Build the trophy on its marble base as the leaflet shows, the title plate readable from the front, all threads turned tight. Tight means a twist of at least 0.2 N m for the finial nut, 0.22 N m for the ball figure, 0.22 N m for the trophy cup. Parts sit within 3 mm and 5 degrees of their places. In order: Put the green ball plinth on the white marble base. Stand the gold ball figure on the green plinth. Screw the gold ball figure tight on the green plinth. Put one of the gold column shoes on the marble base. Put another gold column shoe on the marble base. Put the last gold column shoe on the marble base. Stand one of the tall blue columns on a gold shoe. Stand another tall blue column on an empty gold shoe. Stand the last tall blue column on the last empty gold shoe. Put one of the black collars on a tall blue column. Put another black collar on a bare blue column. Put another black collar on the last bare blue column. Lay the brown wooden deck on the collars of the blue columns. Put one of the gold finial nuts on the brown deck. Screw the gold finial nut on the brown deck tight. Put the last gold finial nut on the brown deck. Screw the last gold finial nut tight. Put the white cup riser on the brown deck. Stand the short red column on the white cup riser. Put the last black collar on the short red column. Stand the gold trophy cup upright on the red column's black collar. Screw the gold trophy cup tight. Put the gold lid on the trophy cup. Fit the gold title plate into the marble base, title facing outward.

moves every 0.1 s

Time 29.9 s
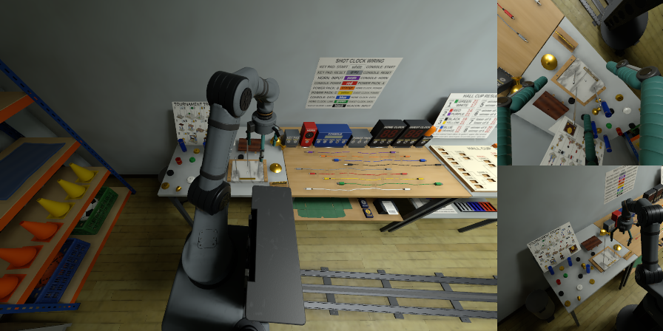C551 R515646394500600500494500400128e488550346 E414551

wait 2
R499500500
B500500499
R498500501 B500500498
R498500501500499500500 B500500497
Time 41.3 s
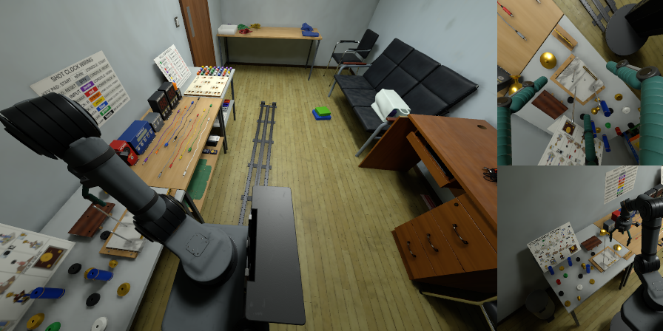C551 R373646335501600500599499484128e417544308 E414551

R499500497 B500500496
B500500497
R499500499
R499500499 B500500498
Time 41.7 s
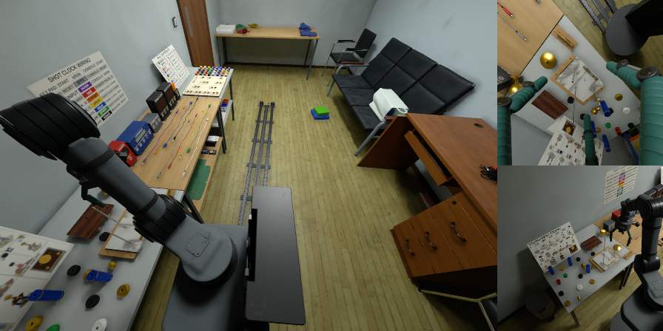C551 R373646334501600500599499484128e417544308 E414551

hold
hold
R500500500
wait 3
E502500
E517501
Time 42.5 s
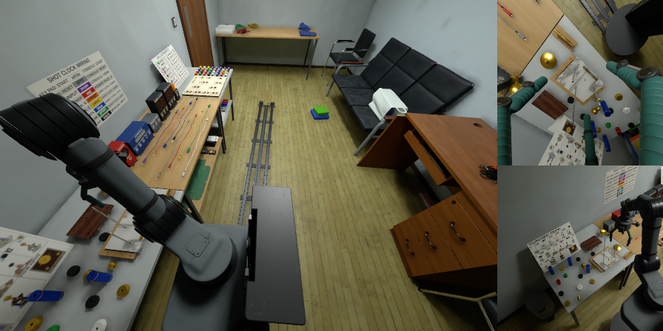C551 R373646334501600500599499484128e417544308 E414551

E544503
E578506
E609509
E632511
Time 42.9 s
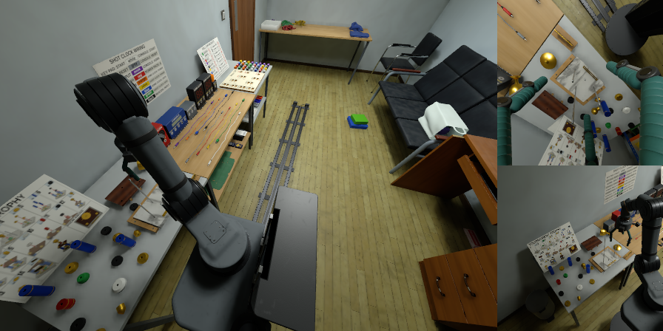C552 R405646364501600500591499458128e441544327 E429552

E645511
E647511
E637511
E617509
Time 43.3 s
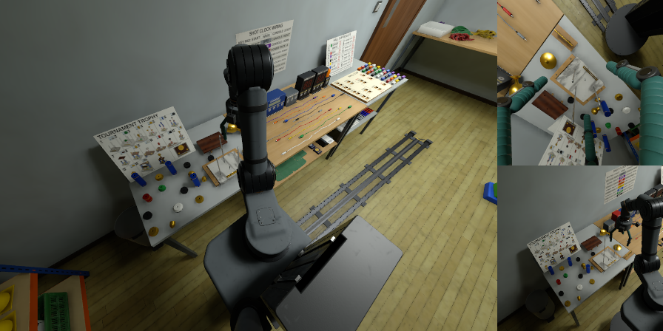C555 R501645394500600499549499413128e508543344 E465555

E587507
E552504
hold
hold
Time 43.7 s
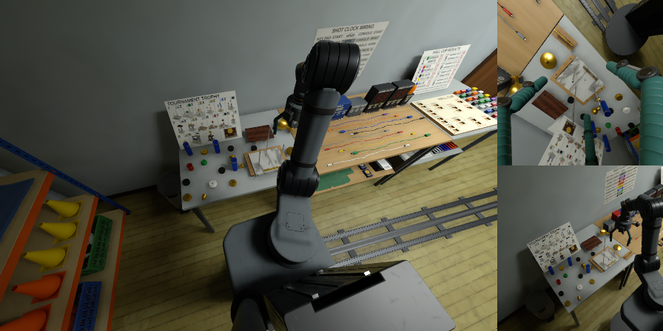C556 R549645387500600499521499402128e541542336 E482556

hold
hold
hold
hold
R498487500
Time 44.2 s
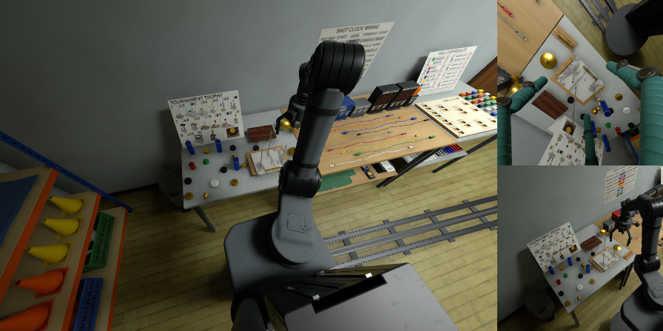C556 R550644386500600499520499402128e542542336 E483556

R494477501500500500460
R482484502500498500460
R469500503500497500460
R458514505500497500460
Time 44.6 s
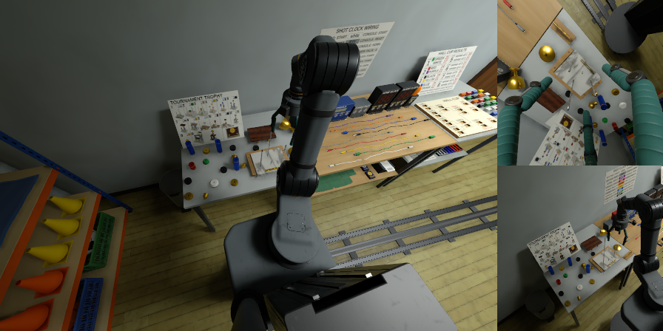C556 R541640388500600500523500403109e538541334 E483556

R452522505500497500460
R450524505500496500460
R451524505500496500465
R451524505500496501500
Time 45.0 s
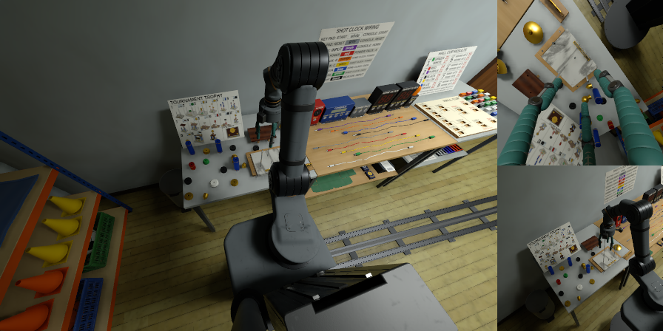C556 R520651390501600499528499404073e527544340 E483556

R450525505501496501500
R450525505501496500500
R450524505501496500500
R450524506501496501500
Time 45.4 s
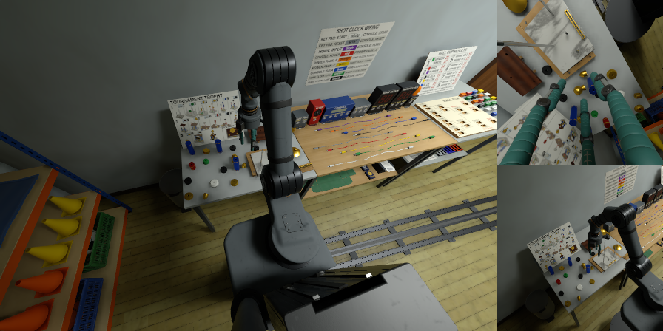C556 R498661392501600499534499406060e513549348 E483556

R451524506501496501500
R451524505501496501500
R450524505501496501500
R450524506500497501500
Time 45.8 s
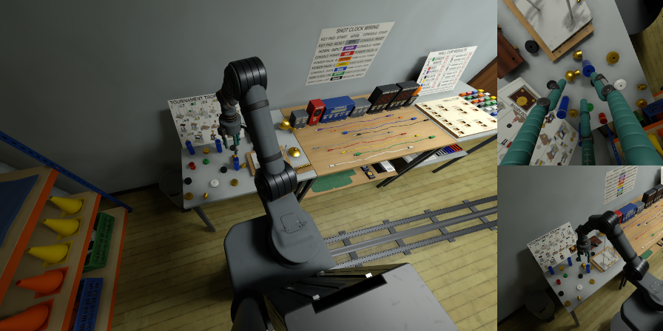C556 R476672394501600499539499408060e498557355 E483556

R450525506500496501500
R450525506501496501500
R450524506502496501500
R451524506501496501500
